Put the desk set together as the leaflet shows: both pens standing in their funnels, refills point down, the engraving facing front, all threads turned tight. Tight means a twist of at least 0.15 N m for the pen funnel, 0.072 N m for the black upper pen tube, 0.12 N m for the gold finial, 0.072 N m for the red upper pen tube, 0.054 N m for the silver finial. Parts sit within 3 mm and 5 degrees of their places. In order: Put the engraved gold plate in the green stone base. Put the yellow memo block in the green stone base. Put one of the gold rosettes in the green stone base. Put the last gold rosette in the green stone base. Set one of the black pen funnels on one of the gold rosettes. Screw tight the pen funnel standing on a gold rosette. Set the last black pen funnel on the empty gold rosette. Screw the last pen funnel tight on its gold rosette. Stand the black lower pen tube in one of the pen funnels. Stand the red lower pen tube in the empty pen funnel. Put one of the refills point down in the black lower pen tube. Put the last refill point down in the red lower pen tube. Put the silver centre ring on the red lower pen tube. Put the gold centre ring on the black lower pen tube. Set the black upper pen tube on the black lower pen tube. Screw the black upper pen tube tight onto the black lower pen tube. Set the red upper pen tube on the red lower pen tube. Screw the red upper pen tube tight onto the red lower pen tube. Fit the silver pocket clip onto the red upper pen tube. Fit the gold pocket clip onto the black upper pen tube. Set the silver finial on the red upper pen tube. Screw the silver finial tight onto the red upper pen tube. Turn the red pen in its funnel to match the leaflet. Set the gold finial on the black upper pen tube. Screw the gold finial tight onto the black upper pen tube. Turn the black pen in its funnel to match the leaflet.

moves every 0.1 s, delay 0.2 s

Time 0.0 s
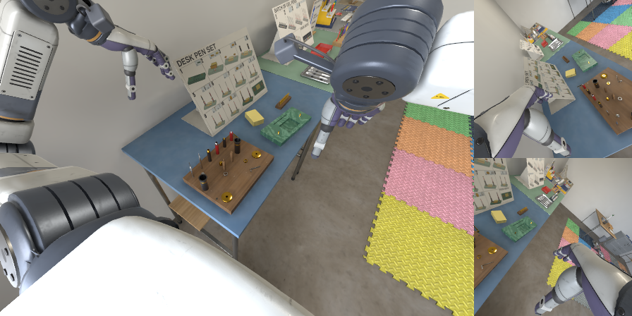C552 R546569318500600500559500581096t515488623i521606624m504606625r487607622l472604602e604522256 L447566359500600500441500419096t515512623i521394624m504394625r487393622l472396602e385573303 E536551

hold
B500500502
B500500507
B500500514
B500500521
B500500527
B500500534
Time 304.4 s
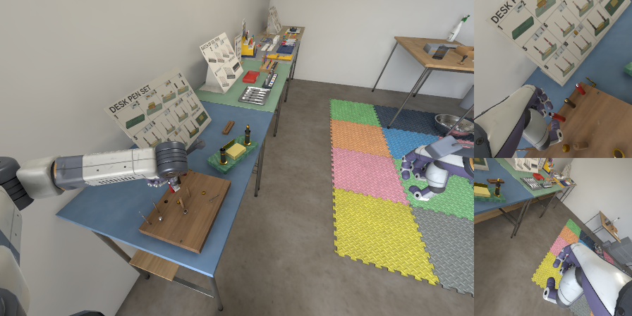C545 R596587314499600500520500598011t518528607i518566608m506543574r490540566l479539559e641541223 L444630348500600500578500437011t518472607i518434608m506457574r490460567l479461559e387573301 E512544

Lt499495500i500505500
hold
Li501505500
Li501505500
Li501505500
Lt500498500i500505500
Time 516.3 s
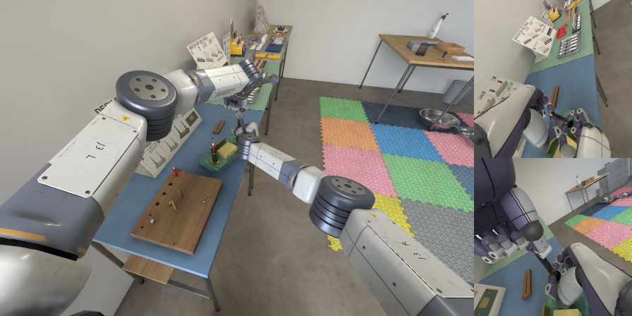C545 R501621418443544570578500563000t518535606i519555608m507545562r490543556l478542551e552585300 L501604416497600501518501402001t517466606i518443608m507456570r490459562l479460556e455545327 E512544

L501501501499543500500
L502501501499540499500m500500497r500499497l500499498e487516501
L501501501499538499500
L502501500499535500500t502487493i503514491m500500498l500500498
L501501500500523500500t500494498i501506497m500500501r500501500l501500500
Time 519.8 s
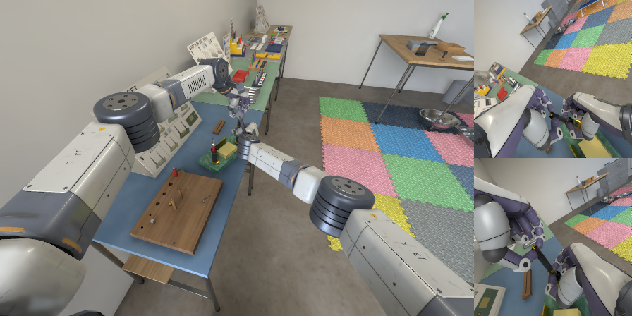C545 R501621418443544570578500563000t517535606i519555608m507545562r490543556l478542551e551585300 L502605417497600501433499426009t519471607i518439608m507456567r491460559l479460553e447554328 E512544

L499500499501462499500i500499500r499500504l500500503e500478498
L500499500501461499500t499496500i500504500m499500503r500500506l500501504
L501500500501458500500t500495500i501505500r500500504
L501500499501456500500i501505500
L500499499501456500500i501505500
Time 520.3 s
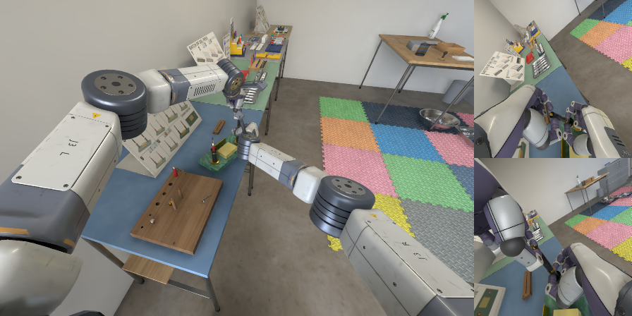C545 R501621418443544570578500563000t517535606i519555608m507545562r490543556l478542551e552585300 L501605416498600500496500400006t517469607i518438608m506457573r490460566l478461559e449545327 E512544

L501499499501458500500t500503500i500505500
L502500499500469500500t500503499i500505500
L501501499500484500500i500505500
L500501499499505501500t501496498i501503498e495495500
L500501500499525501500t501490496i502507495m500500498r500500497l501499498
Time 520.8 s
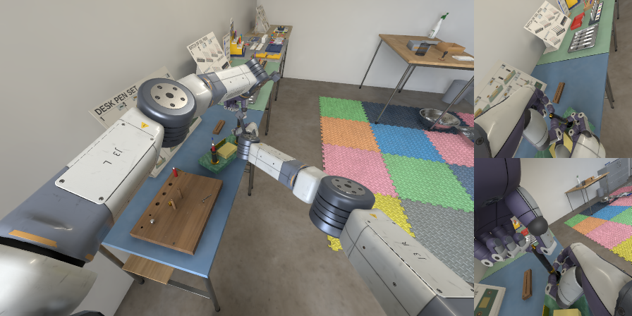C545 R501621418443543570578500563000t517535606i519555608m507545562r490543556l478542551e551585300 L501605416498600501554502416005t517470606i518444609m506457574r490460566l478461560e469549325 E512544

L500501500499537500500t501487495i502510493m500500497
L500500500499543500500t500487494i502512492r500500497l501499497
L501500501499544500500t501487493i503514490m500500497r500500497l501500498e462501504
L501501501499543499500t501486492i504515489m500500497r500500497l501500498
L501501501499542499500m500500497r500500497l500500498
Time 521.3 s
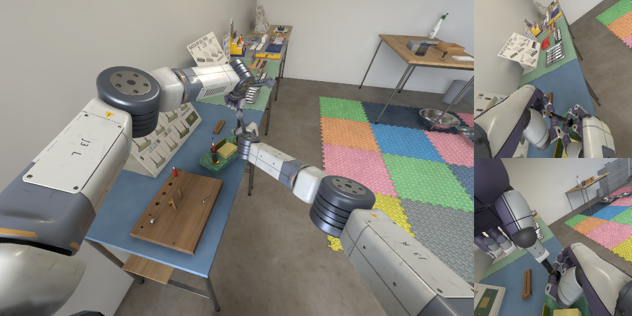C545 R501621418443544570578500563000t517535606i519555608m507545562r490543556l478542551e552585300 L501605416497600501493500400002t519467606i519444608m506457571r490460563l479460557e450545327 E512544

L501501501499539500500t500486492m500500497r500500497l500500498
L501500501499536500500m500500497l500500498
Rt503515493 L501500501499530499500m500500497r500499497l500499498
L501501501500517499500
L500501500m500499498l500499498
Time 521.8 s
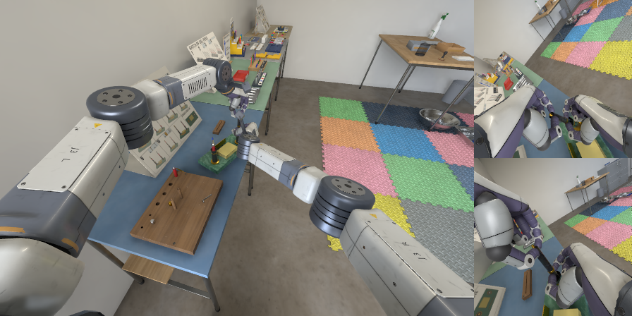C545 R501621418443544570578500563000t518535606i519555608m507545562r490543556l478542551e552585300 L502605417498600500431499427002t519466606i518443608m506457566r490460559l479460553e448554328 E512544

hold
Lm500499498r500499499l500499498
L500500500t499492496i502510494m500500499l500500499
R500501499 Lt500499499i500502499m500501501r500500501l500500501
Lt500502500i500498500r500501501
L500499500500499500500t500505501i499496500
L500499500500493500500t500506501i499495500
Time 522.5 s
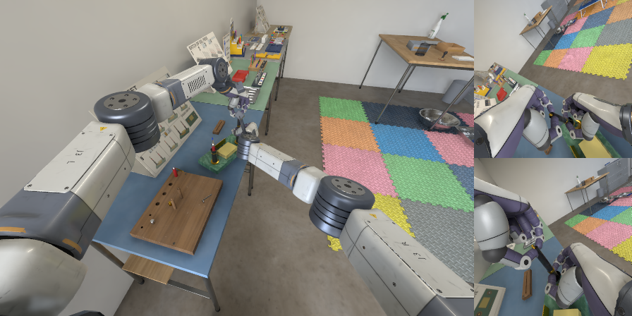C545 R501621418443544570578500563000t518535606i519555608m507545562r490543556l478542551e551585300 L502605417498600501428499430002t519466606i518443609m506456564r490459557l478459552e448555328 E512544

L500500500500480500500t500504500e489488500
L500500500501469500500t499499499i499496499m500500504r500500503l500500502
L499500500501464500500i500498499m500500506r500500504l501502505
L500500499501461500500t499498500m500500506
L501500499501459500500t499495500i501505500m500500507r500500506l501502505e522482497
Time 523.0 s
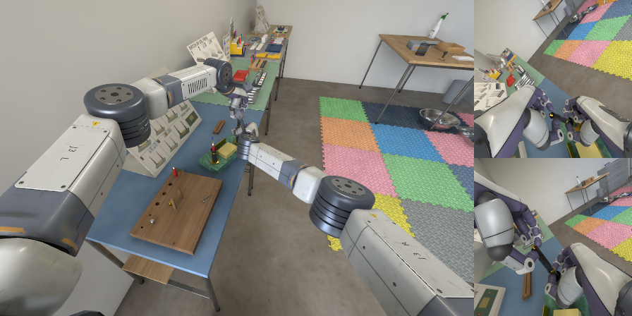C545 R501621418443544570578500563000t518535606i519555608m507545562r490543556l478542551e552585300 L501605417498600501449499414010t519472606i518438608m506457565r490460558l478459553e444550328 E512544

L500499499501456500500
L500498499501455500500l500500502
L500500499501458500500t500502500i500505500
L501500500501465500500i500505500
L501500499500479500500i500505500
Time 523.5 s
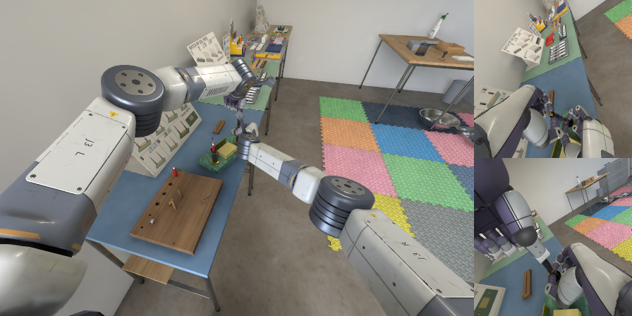C545 R501621418443544570578500563000t518535606i519555608m507545562r490543556l478542551e551585300 L501605416498600501531501405003t517467607i519441608m506457574r491460566l479461559e462546326 E512544

L501501498499497500500i501505500
L500501499499517500500t500496498i501503497m500500499
L500501500499533500500t501491496i502507495m500500497r500500497l500500498
L500501500499541500500t501487494i502511492l501500497
L501500501499545500500t501486493i503514490m500500497
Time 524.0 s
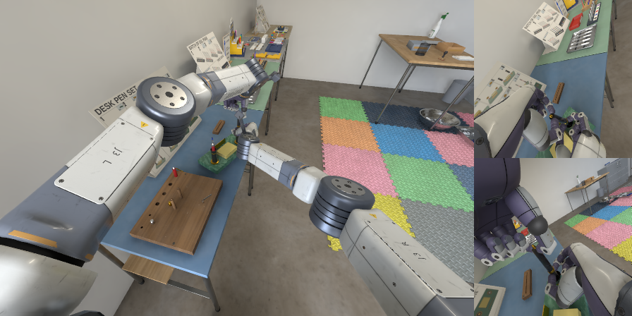C545 R501621418443544570578500563000t518535606i519555608m507545562r490543556l478542551e552585300 L501605416498600501539501408003t518469606i519445609m506457574r491460566l479461559e460546327 E512544

L501500501499544500500t500486492i502516489m500500497r499500497l501499497
L501500501499542500500m500500497
L501500501499540499500m500500497r500500497l500500498
L501501501499537499500m500500497r500500497l500500498
L501500501499534499500t500489494i502514491
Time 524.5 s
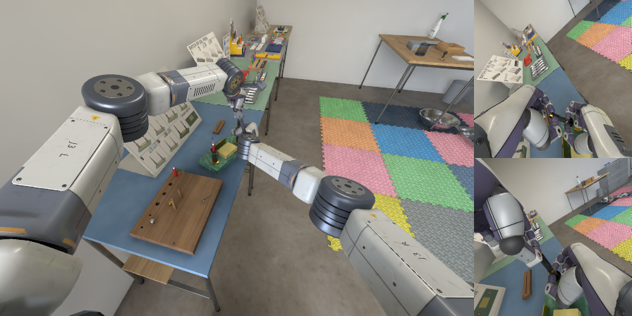C545 R501621418443544570578500563000t518535606i519555608m507545562r490543556l478542551e552585300 L502605416497600500462499408001t519466606i519444609m506457569r490460561l479460555e444551328 E512544

L501500500500522500500t500496498i501506497m500500501r499500500l500499500
L500501500t500501500i500499500r500500502l500500501
Lt500503501i499497500
L500501500500498500500t500506500i499495499
L500500500500486500500t499506501i499492499m500500503r500500502l500500502e490492500
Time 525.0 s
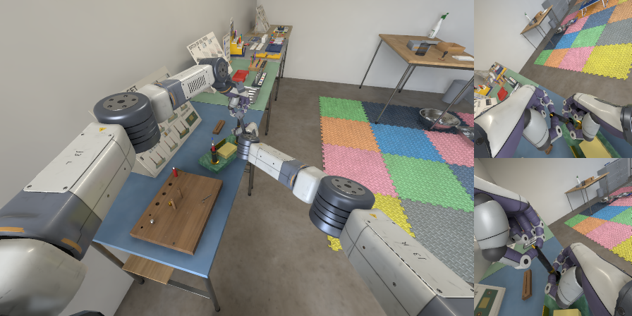C545 R501621418443544570578500563000t518535606i519555608m507545562r490543556l478542551e551585300 L502605417498600501429499430002t519467606i519443609m506457568r490460560l478460554e448555328 E512544

L499500500500472500500t499504499i499494499m500500504l501501504
L499500499501465500500t499498500i499497500m500500504r500500502
L500500499501462500500m500500503r500500502e506479499
L500499500501460500500t499495500i500505500r500500503l500500502
L500499500501457500500t499495500
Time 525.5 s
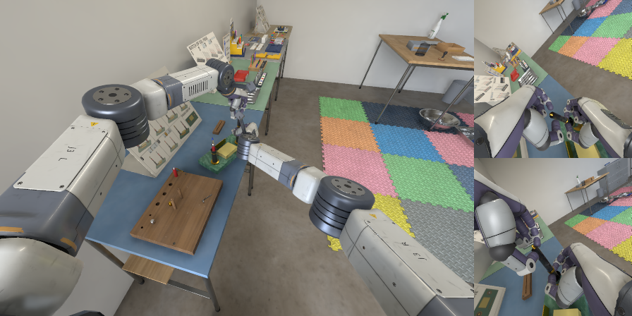C545 R501621418443544570578500563000t518535606i519555608m507545562r490543556l478542551e552585300 L501605417498600500457499410012t518473606i518435608m506457572r490460563l479461558e444551328 E512544

L500500499501455499500i501506500
L500499499501457500500t500502500i501505500
L501500499501460500500i501505500
L501501499500473500500i501505499
L501501498i500505499
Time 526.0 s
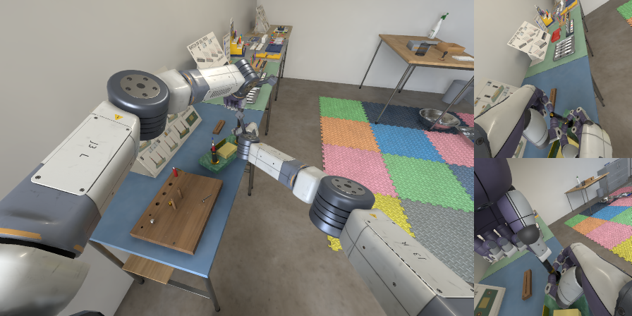C545 R501621418443544570578500563000t518535606i519555608m507545562r490543556l478542551e552585300 L501605416498600501532501405004t517468607i519442608m506457574r490460566l479461560e459546327 E512544

L500501500499509501500t501498499i500501499e488492501
L500501500499527500500t501493497i501505497m500500499r500500499l500500498
L500501500499539500500t501488495i502509494m500500497r500500497l501500497
L500500500499544500500t501484492i503514490
L501500501499545500500t500486492m500500497r500500497l501499497e463502502
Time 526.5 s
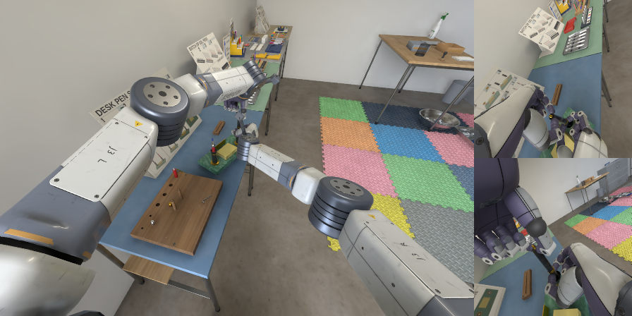C545 R501622418443544570578500563000t518535606i519555608m507545562r490543556l478542551e551586300 L501606416497600500530501405003t519468606i519445608m506457573r490460565l479461559e456547327 E512544

L501501501499543499500t500484492i503517489m500500497r500500497
L501501501499540499500m500500497l500500498
L500501501499538500500t500485491i504518488m500500497r500500497l500500498
L500501501499537500500
L501501501499528499500m500500497r500499497l500499498
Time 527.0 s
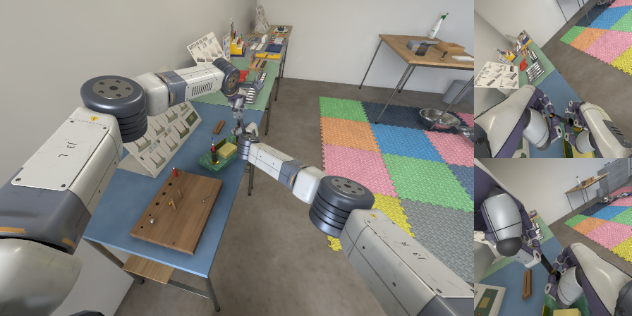C545 R501621418443544570578500563000t518535606i519555608m507545562r490543556l478542551e551585300 L502605417497600501454499411002t519467607i519444609m506457568r490460561l479460555e445551328 E512544

L500501501500514499500
L500501500
Lt499485491m500499498r499499498l500499498
hold
Rt503522487i506478481m500500501 Lt499492496i502510495m500500499r500500499l500500499
